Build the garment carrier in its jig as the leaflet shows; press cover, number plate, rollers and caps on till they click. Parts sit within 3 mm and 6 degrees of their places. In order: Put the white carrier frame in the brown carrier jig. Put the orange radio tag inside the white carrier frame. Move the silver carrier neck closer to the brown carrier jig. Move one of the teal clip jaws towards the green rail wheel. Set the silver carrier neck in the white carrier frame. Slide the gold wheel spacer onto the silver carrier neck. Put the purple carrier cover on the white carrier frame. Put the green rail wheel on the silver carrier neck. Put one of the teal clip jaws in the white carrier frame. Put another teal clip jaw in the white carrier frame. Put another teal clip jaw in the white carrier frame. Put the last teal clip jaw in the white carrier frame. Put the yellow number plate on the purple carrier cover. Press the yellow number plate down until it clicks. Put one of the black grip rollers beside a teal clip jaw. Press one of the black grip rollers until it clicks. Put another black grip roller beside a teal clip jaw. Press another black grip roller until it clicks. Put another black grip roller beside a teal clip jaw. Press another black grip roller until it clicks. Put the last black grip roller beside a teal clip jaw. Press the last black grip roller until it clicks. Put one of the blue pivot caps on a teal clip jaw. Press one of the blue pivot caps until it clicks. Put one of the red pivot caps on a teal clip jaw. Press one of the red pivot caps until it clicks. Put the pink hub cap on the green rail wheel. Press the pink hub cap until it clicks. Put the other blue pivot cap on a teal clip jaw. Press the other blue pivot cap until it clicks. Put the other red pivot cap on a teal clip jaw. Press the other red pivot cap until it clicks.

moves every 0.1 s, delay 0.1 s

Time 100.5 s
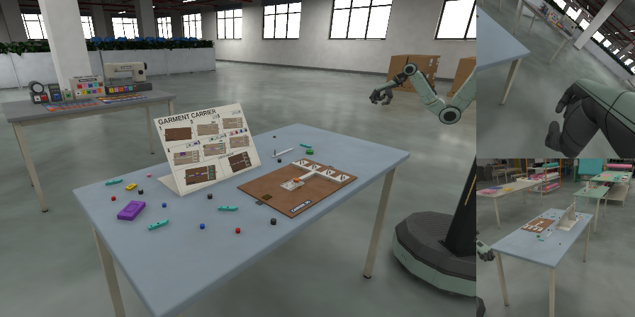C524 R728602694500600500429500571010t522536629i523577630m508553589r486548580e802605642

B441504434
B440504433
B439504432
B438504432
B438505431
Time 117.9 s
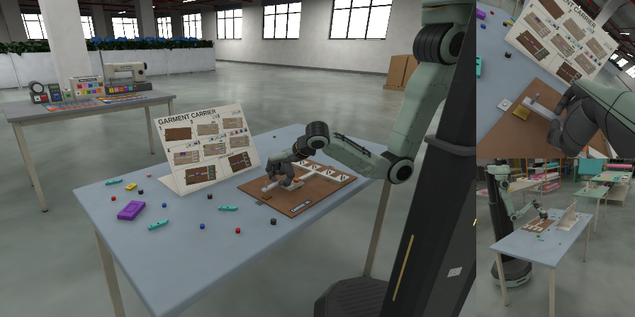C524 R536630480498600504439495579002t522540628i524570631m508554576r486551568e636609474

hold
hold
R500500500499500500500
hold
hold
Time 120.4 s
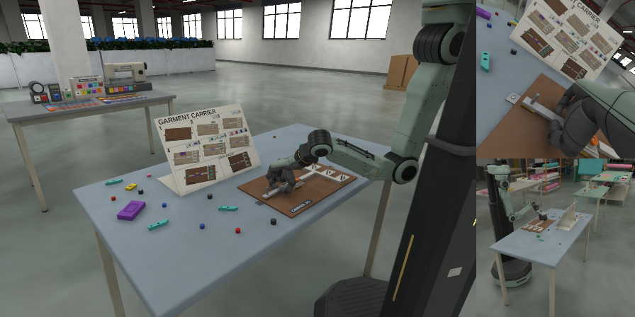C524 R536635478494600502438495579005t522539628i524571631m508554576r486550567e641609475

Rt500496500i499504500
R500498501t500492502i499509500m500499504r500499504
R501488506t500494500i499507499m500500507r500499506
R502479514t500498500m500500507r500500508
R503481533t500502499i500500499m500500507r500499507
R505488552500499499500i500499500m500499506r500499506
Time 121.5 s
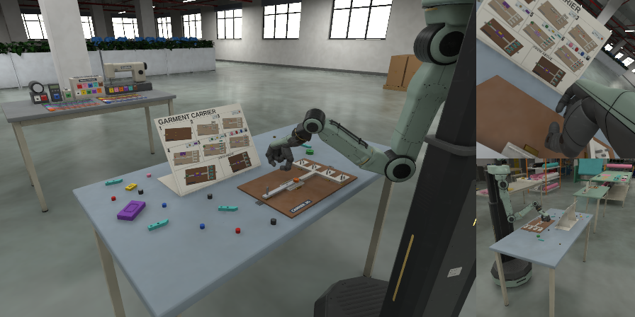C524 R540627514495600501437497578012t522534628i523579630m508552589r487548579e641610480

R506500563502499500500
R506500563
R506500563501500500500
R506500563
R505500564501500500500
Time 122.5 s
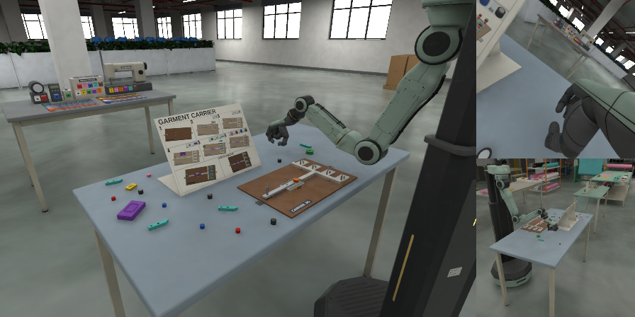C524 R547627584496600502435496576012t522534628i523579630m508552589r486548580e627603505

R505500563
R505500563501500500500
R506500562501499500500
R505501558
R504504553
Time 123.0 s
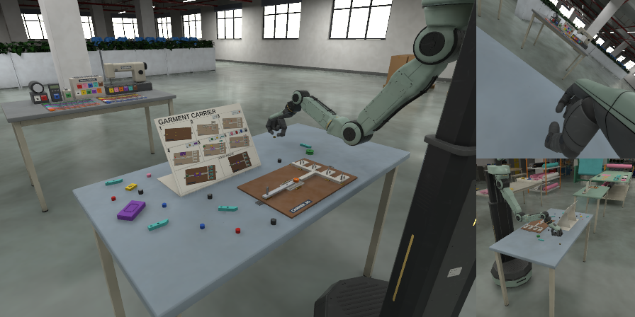C524 R551627619497600502434497575012t522534628i523579630m508552589r487548580e620591528

R503508543502500500500
R502514530
R500513517
R499506506
R499502501
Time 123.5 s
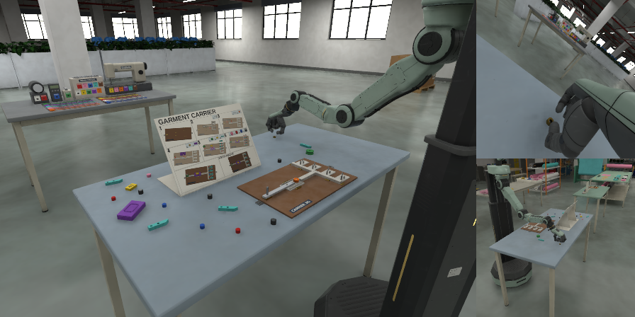C524 R553632640497600503434496575012t522534628i523579630m508552589r486548580e618579543

hold
hold
R499508500
R498515500
R498515499
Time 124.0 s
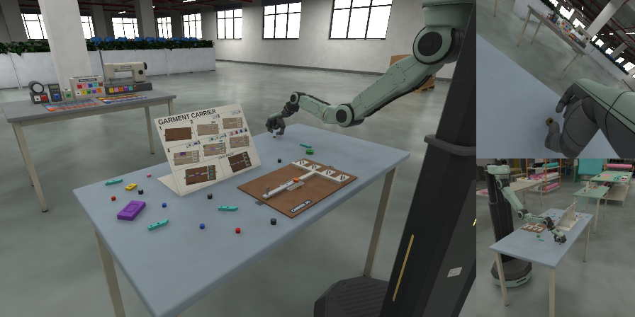C524 R552634640497600503434495575012t522534628i523579630m508552589r486548580e618579543

R499510500500500500500
R500505500
hold
hold
hold
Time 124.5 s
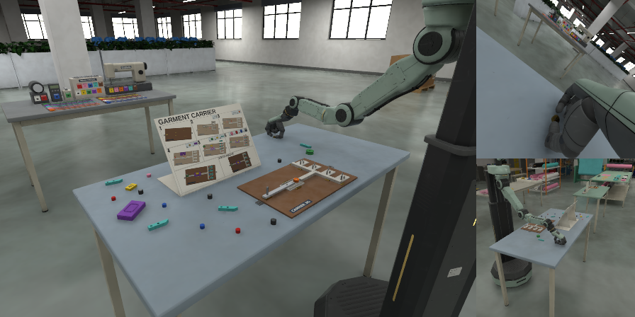C524 R552639640497600503434496575012t522534628i523579630m508552589r486548580e617579543

Rt500501501i500499500
Rt500504500i500495500
hold
Rt500504500i500495500
R500501500i500495500
hold
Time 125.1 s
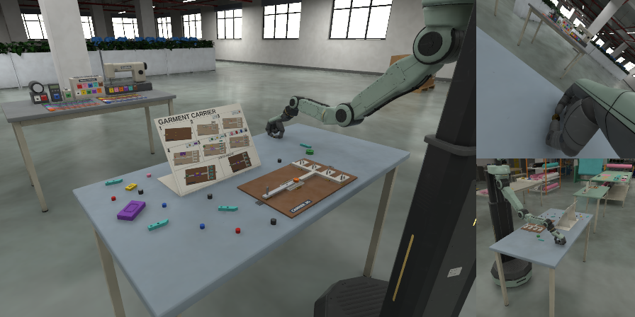C524 R552639640497600503434496575005t522538628i524573630m508552589r486548580e617579543

Rt500497500i500499500
Rt501501498i501497498m500500499r500500499
Rt501505497i501494496m500500496r500500496
R500501500t501509497i501492496
Rt501506498i501495498m500500496r500500496
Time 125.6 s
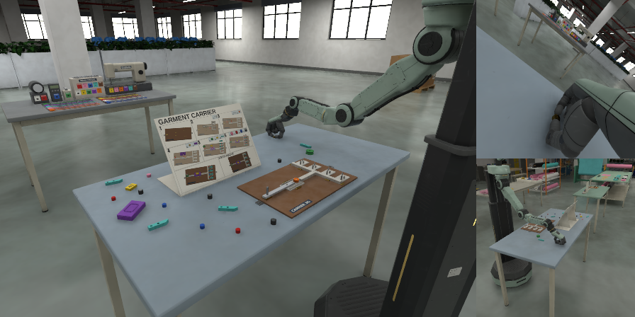C524 R552639640497600503434496575003t523539627i524570629m508552587r487548577e617579543

R500496500t500504499i500496499m500500496r500500497
R500491500t500503500i500497500m500500496r500500497
R500485501m500500496r500501497
R500483500t501505499i501496499m500500496r500501497
R500489500m500500496r500501497
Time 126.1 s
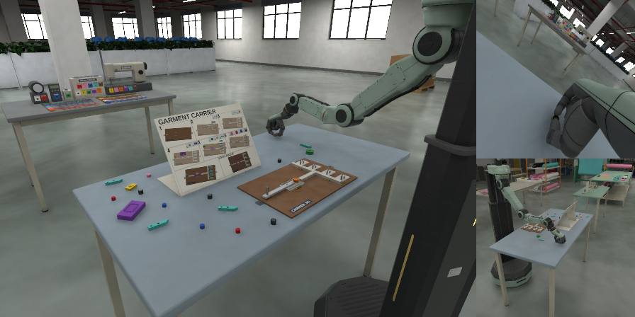C524 R552634640497600503434496575002t522539628i524569630m508552581r486549572e618579543

Rt501506498i501495498m500500496r500501497
Rm500501497r500501497
Ri501494498r500501498
R500497499t501506497m500502499r500502498
R499488494500499500500
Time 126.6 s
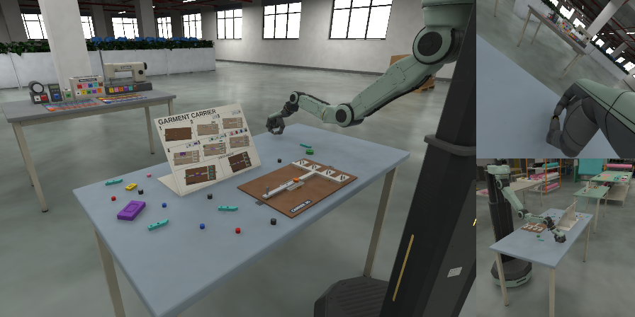C524 R552633640497600503434496575002t522540629i525569631m508553576r486551568e617579543

R498480486500498499500
R496480471499496498500t501507497i501494497
R494485456499494498500t501509496i501492496
R492490447499492498500t501510495
R492496442498492498500t501511495i501490495
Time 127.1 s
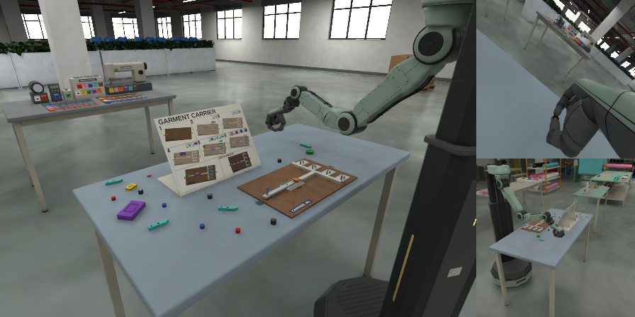C524 R550624625499600503429497570003t522540629i525569631m508554576r486552567e618585535

R492500441498492497500
R492501441498491497500
R491501440498491497500
R491501440498491497500
R492501441499491497500
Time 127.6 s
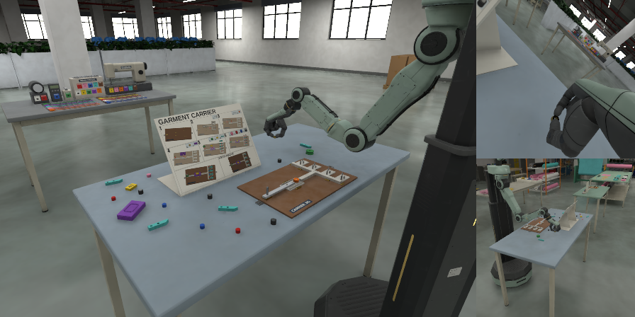C524 R546623592504600502418501558003t522540629i524569631m508554576r486552567e621597517

R492501441499491498500
R492502440498492498500
R492501440498492497500
R491501441499491497500
R491501440499491497500
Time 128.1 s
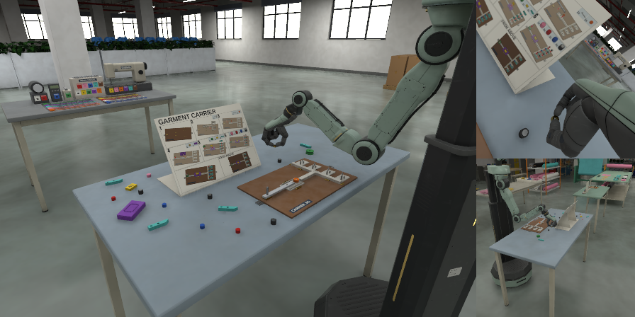C524 R542623560508600503410505544003t522540629i524569631m508554576r486552567e625603502

R492503440499491497500
R492504442499492497500
R494508453499493498500
R495511467499495499500
R497508483
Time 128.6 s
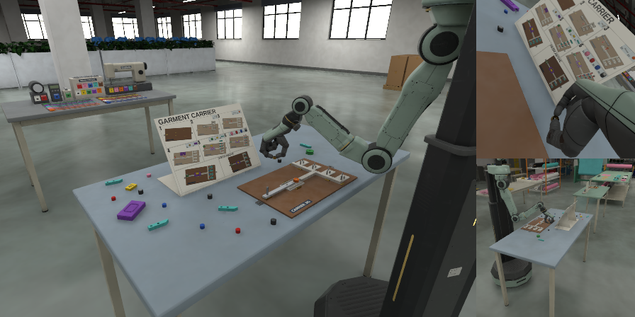C524 R538625531512599505405510531003t522540629i524569631m508554576r486552567e628607490

R499504494
hold
hold
hold
R500495500e500496501
R500488500e500488500
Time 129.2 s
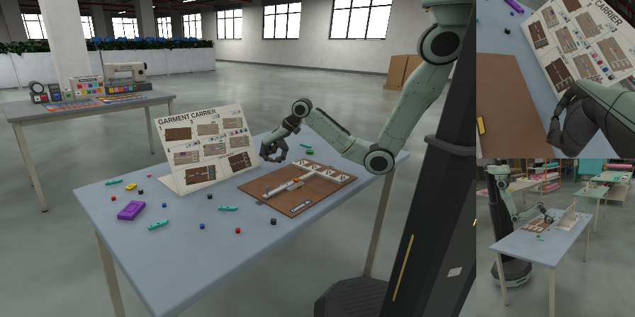C524 R537627528512599504405510530003t522540629i524569631m508554576r486552567e629607488

R500482501e500481500
R501480500e500479500
R501484500e500483500
R500491500e500491500
R500498500
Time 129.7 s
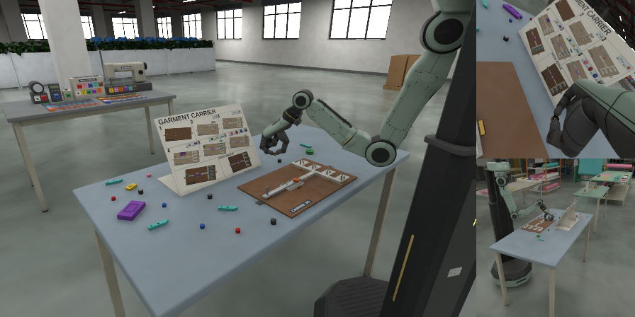C524 R538618528512599504405510530003t522540629i524569631m508554576r486552567e629598488

hold
hold
hold
B500500499
B500500495
B500500489
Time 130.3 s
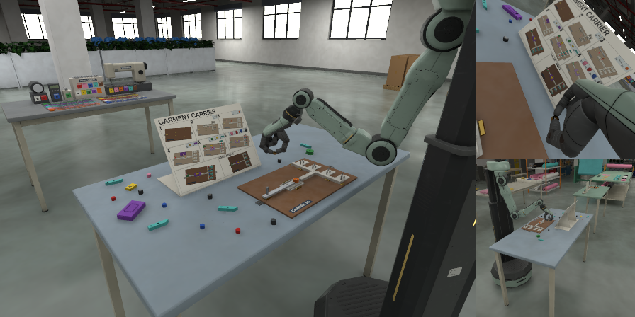C524 R538618528512599504405510530003t522540629i524569631m508554576r486552567e629598488

B500500481
B500500474
B500500467
R501500501 B500500461
B500500456
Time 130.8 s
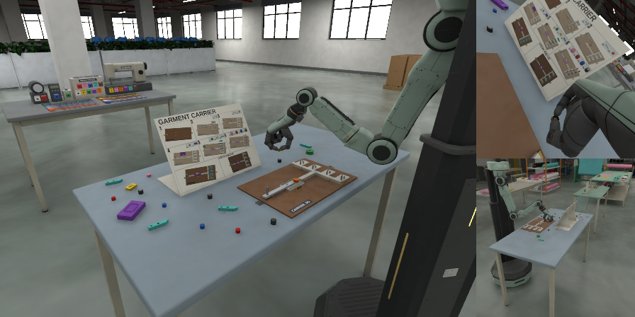C524 R545618539512599503408510539003t522540629i524569631m508554576r486552567e632598491

B500500451
Rt503511495 B500500446
B500500441
B500500438
B500500436
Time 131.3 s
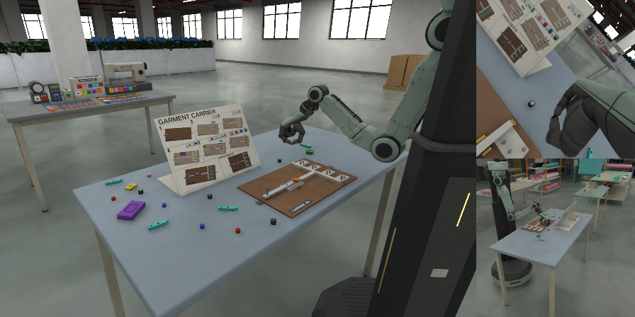C524 R564618560512599500418510557002t523540629i524569631m508554576r486552567e639598495

B500500435
B500500434
B500500434
B500500434
B500500435
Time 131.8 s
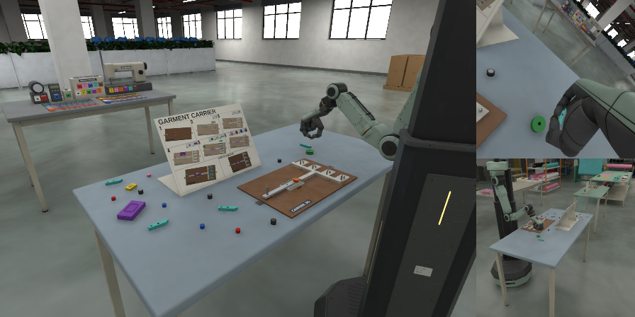C524 R593618580512599497435510575002t524540629i524569631m508554576r486552567e649598498

B500500437
B500500440
B500500444
B500500449
B500500453
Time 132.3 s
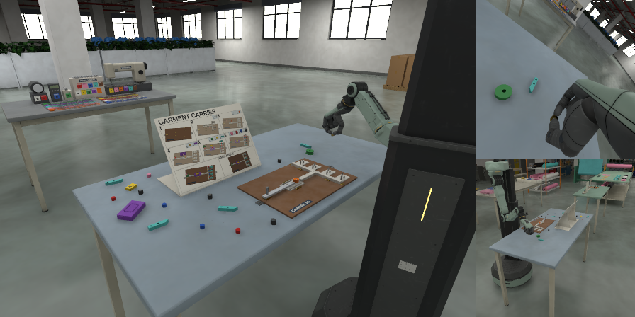C524 R623618592511599494454510588002t524540629i524569631m508554576r486552567e658598499

B500500458
B500500464
B500500471
B500500478
B500500484
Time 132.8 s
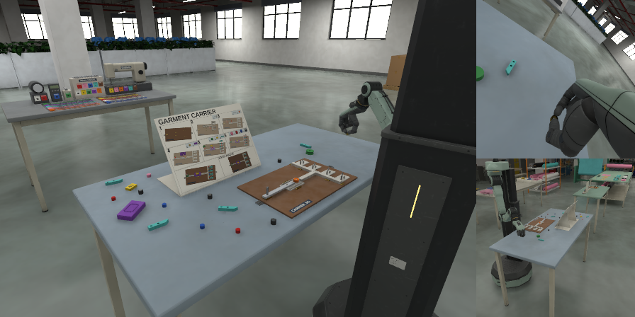C524 R642618595510599493467510594002t524540629i524569631m508554576r486552567e664598498

R499500500 B500500491
B499500498
Rt500511494i502490494 B495500503
R499499500 B488500506
B481500509
